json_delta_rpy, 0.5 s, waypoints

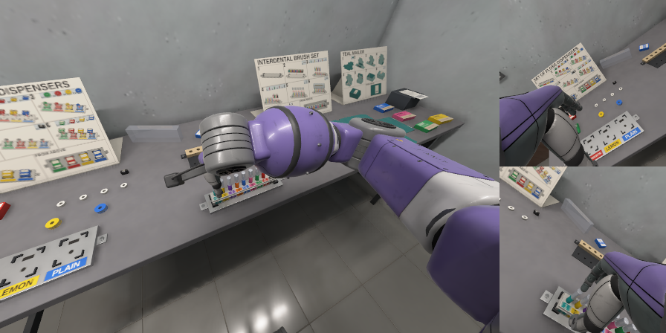R 469 -71 105, 0 0 -100, 100 -1 0, 25, tips 15 19 124, 15 74 126, 7 44 74, -10 41 66. L 379 359 322, 0 0 -100, -100 0 0, 96, tips 15 12 123, 21 -106 124, 4 -106 125, -13 -107 122. Base. Head -25 45. Camera 185 -35 441, 64 -31 -70, -43 -90 0

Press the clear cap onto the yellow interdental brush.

{"right": {"position": {"x": -1.9, "y": -22.5, "z": -15.3}, "rotation": {"roll": -0.3, "pitch": -0.3, "yaw": -0.1}, "thumb": {"thumb_x": 0.3, "thumb_y": -0.6, "thumb_z": -0.3}, "index": {"index_x": -0.4, "index_y": -0.1, "index_z": -0.1}, "middle": {"middle_x": 0.0, "middle_y": 0.0, "middle_z": 0.1}, "ring": {"ring_x": 0.0, "ring_y": 0.0, "ring_z": 0.1}}, "left": {"position": {"x": -0.1, "y": -0.2, "z": -0.1}}, "base": {"forward": -0.1, "left": 0.3, "turn_left": 0.0}, "head": {"pan": 0.1, "tilt": 0.0}}
